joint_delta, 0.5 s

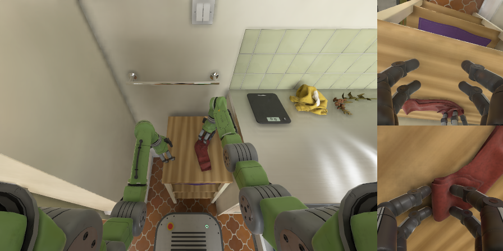R joints -5 27 31 30 149 123 4, 570 -104 97, -20 18 -96, -73 63 27, 26, tips 18 -20 146, 18 21 146, -18 21 146, -18 -21 146. L joints -2 -13 38 85 66 -131 -110, 464 108 124, 7 -30 -95, 97 24 0, 60, tips 18 38 147, 18 -38 146, -18 -38 147, -18 38 147. Torso joints 629. Base. Head 0 53. Camera 107 0 846, 60 0 -80, 0 -100 0

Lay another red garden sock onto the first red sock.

R511557449453534506482474t500512498i500484495m500484495r500515495 L500500500499501499501499t500500500i500500501m500500500r500500500
